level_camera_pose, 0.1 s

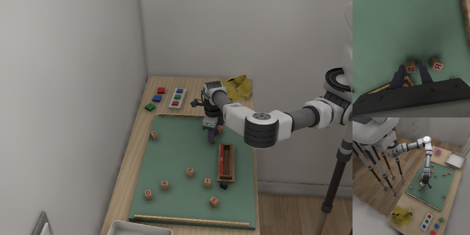R 106 1084 1233, 1 100 0, 37 0 93, 35. Base. Camera 1980, -2 62 78, 100 4 0
R527771558501600500537500593035 B500500500

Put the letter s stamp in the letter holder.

R527771558501600500537500593000
